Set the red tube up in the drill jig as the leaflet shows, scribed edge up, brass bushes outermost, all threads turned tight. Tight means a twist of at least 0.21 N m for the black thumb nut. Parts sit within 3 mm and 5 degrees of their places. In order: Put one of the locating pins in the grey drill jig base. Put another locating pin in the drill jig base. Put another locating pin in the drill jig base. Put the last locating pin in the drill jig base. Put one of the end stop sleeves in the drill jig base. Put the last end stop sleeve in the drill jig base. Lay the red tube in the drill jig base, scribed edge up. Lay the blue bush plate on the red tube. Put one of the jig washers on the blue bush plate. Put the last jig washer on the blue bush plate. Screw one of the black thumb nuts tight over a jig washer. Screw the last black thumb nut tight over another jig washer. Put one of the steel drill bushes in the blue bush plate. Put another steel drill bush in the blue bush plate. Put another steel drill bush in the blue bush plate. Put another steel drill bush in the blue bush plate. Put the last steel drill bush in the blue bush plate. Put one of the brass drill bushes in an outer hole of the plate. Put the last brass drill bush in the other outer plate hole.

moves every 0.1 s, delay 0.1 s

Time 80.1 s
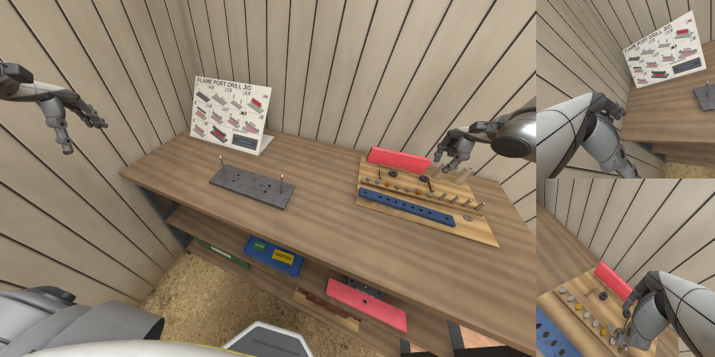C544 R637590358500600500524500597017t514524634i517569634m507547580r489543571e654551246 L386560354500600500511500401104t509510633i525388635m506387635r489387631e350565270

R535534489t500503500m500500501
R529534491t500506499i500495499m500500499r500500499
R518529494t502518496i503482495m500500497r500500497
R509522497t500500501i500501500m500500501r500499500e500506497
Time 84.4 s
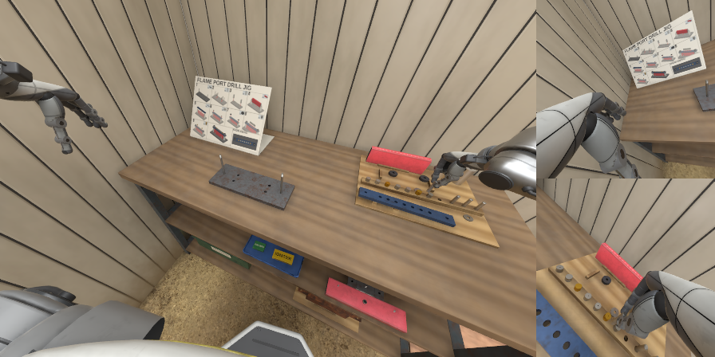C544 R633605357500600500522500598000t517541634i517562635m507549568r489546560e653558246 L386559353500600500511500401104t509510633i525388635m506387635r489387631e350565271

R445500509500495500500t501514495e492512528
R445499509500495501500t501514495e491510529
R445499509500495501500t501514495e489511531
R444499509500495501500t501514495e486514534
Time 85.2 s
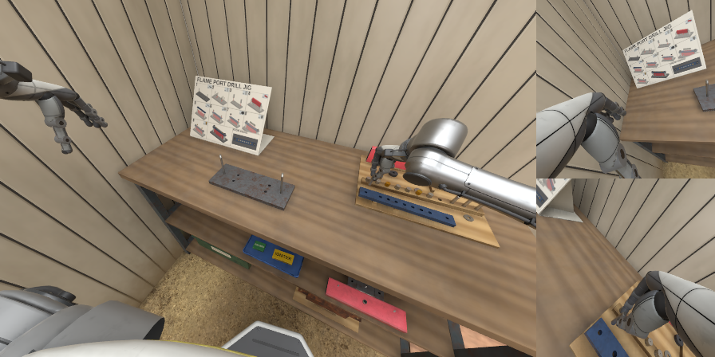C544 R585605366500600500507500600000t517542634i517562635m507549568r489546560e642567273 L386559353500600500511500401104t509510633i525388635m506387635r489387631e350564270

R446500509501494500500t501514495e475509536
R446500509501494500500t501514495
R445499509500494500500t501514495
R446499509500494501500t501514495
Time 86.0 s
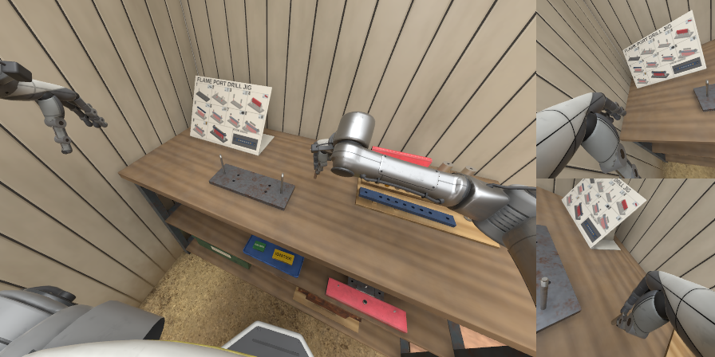C544 R539605374500600500490500600000t517542634i517562635m507549568r489546560e616572302 L386559353500600500511500401104t509510633i525388635m506387635r489387631e350564270

R445499508500495501500t501514495
R446499508500495500500t501514495
R446500508501495500500t501514495
R446499509501495501500t501514495
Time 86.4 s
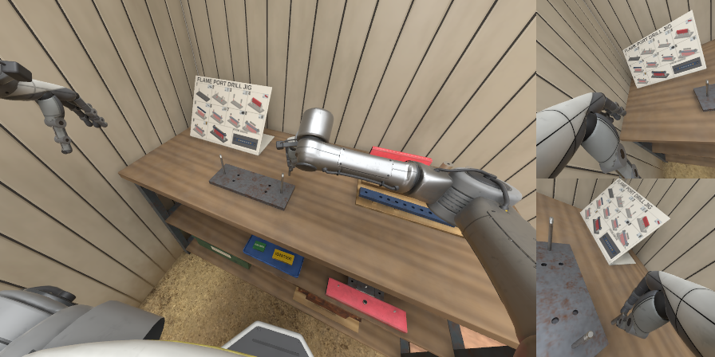C544 R515606378500600499483501599000t517542634i517562635m507549568r489546560e598572313 L386559353500600500511500401104t509510633i525388635m506387635r489387631e350564270

R446499509501495501500t501514495
R446499509501496501500t501514495e452494516
R446499508501497501500t501514495
R447499508501497501500t501514495
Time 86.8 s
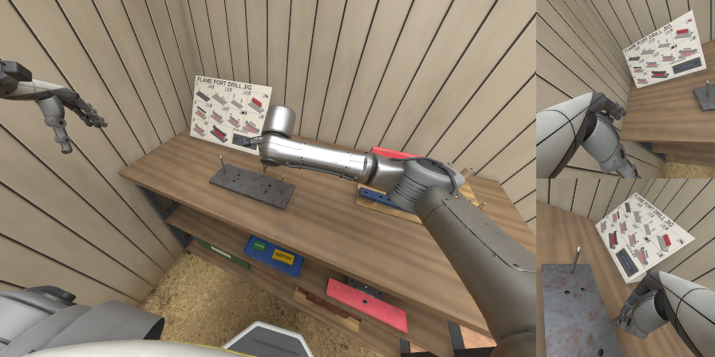C544 R492606383500600499477501597000t517542634i517562635m507549568r489546560e578570319 L386559353500600500511500401104t509510633i525388635m506387635r489387631e350564270

R449502508501497500500t501514495
R454505508t501514495
R468511505t501514495
R482514502t501514495
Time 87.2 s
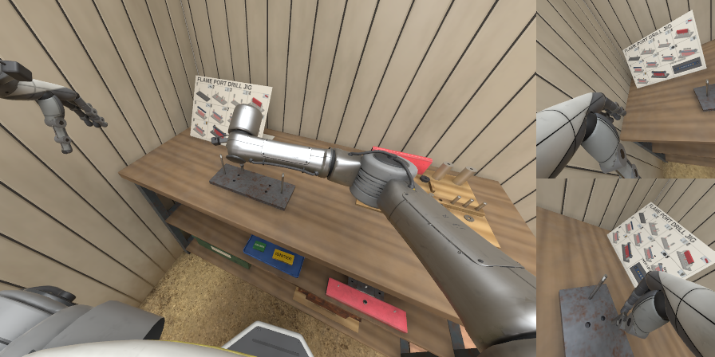C544 R473609386501600499474501597000t517542634i517562635m507549568r489546560e559569321 L386559353500600500511500401104t509510633i525388635m506387635r489387631e351564270

R494510501t501514495
Rt501514495
R501499499501500501500t501514495
Rt501514495
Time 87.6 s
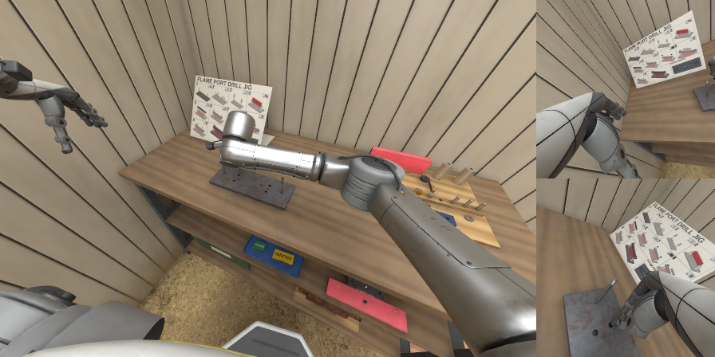C544 R470611387500600500474500597000t517542634i517562635m507549568r489546560e557571321 L386559353500600500511500401104t509510633i525388635m506387635r489387631e350564270

Rt501514495
Rt501514495
Rt501514495
Rt501514495
Rt501514495
Rt501514495
R502501498t501514495
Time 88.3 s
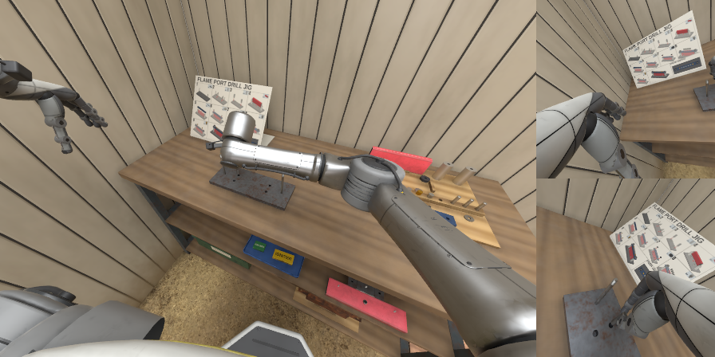C544 R470611387500600500474500597000t517542634i517562635m507549568r489546560e557571321 L386559353500600500511500401104t509510633i525388635m506387635r489387631e350564270

R503503497501500500500t501514495
R502503498t501514495
R501503498501500500500t501514495
R501503498t501514495
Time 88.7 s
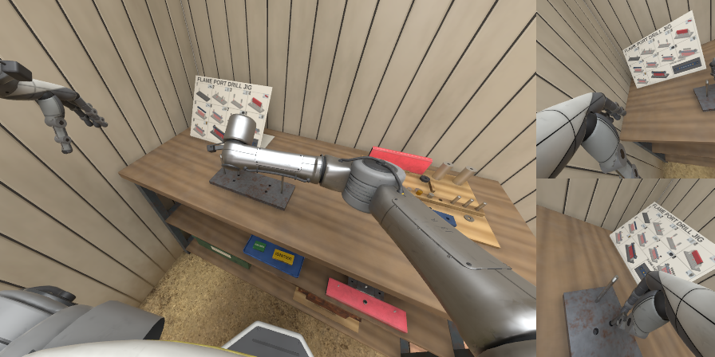C544 R471613386500600501474499597000t517542634i517562635m507549568r489546560e558572321 L386559353500600500511500401104t509510633i525388635m506387635r489387631e350564270

R501503498t501514495
R501502499t501514495
R501502499t501514495
R501503499t501514495e499499500
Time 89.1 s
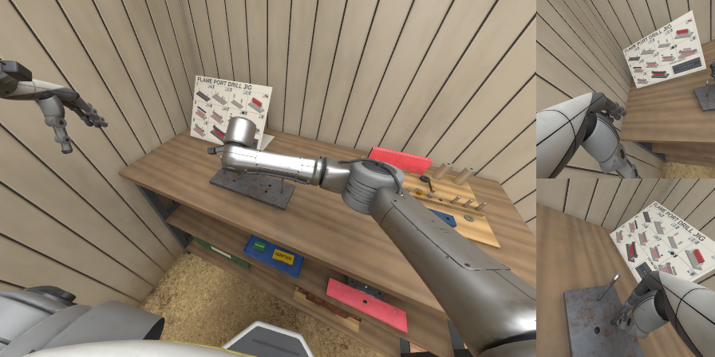C544 R471615386500600501474499597000t517542634i517562635m507549568r489546560e558573320 L386559353500600500511500401104t509510633i525388635m506387635r489387631e350564270

R501504498t501514495
R501504498t501514495
R500504499t501514495
R500502499t501514495
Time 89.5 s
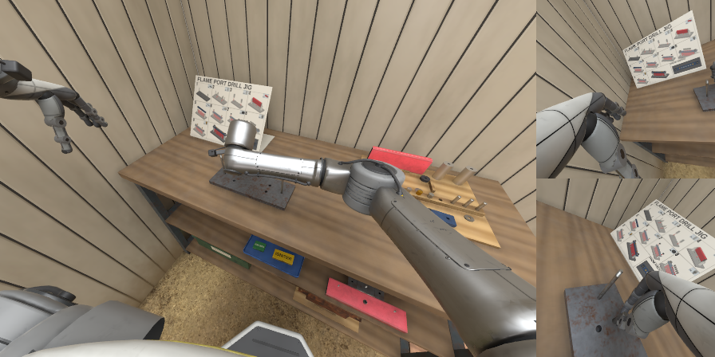C544 R471617386500600501474499597000t517542634i517562635m507549568r489546560e558574320 L386559353500600500511500401104t509510633i525388635m506387635r489387631e350564270

Rt501514495
Rt501514495
Rt501514495
Rt501511496i502488496
Rt500504499i501496499
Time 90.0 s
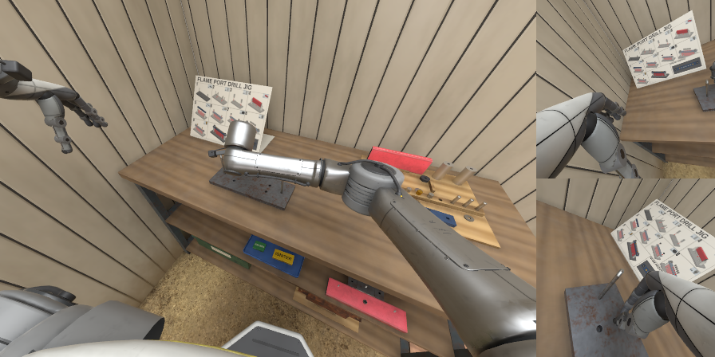C544 R471617386500600501474499597000t517541634i517562635m507549568r489546560e558574320 L386559353500600500511500401104t509510633i525388635m506387635r489387631e350564270

R501500499500501500500t500499500i500501500
hold
Ri500501500
Rt500499500
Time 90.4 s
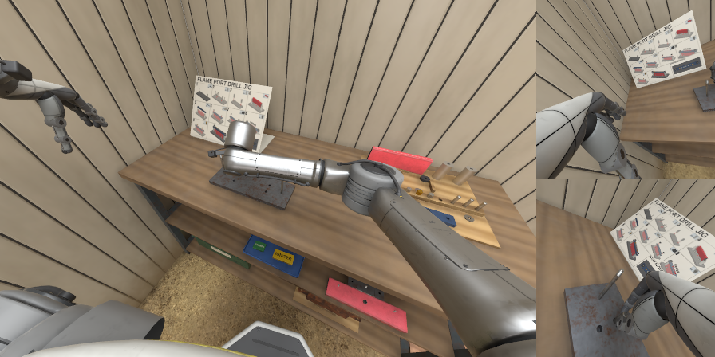C544 R471617386500600501475499597001t517540634i517564635m507549568r489546560e558574320 L386559353500600500511500401104t509510633i525388635m506387635r489387631e350564270

R501498498t500498500i500502500
R501496498t499492500i499507500m500500502r500499503
R501495499t499490500i499509500m500497505r500499506
R500493499i499506500m500500506r500499507
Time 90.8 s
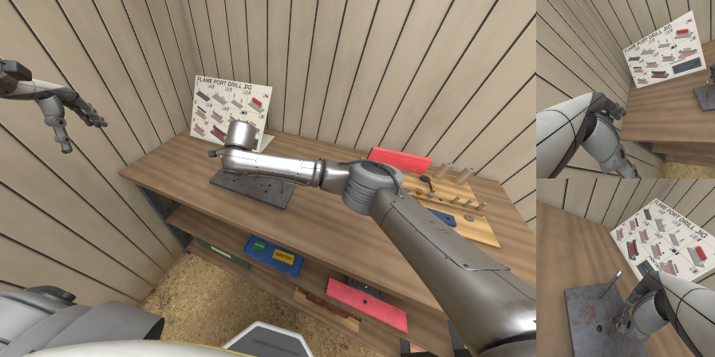C544 R471616386500600501475499597010t516533634i517570635m507548570r489545563e558574320 L386559353500600500511500401104t509510633i525388635m506387635r489387631e350564270

R501492499m500498505r500499506
R501489499m500500507r500499505
R502486498
R508482497r500499502
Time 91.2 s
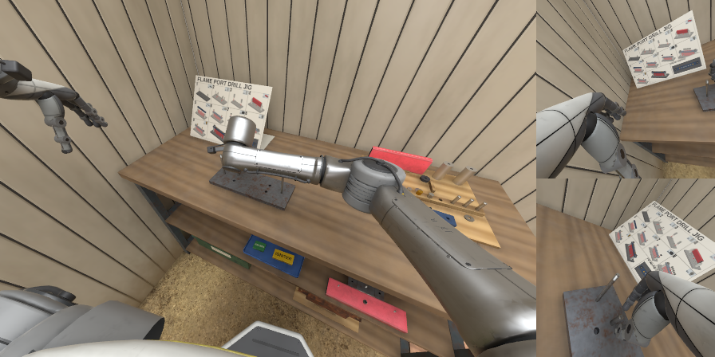C544 R471612386500600501475499597014t515529634i516573635m507546578r489544570e558572321 L386559353500600500511500401104t509510633i525388635m506387635r489387631e350564270

R516480496m499501502
R532484493500501500500
R545490490500502500500e541500497
R553495489500503500500e547502494
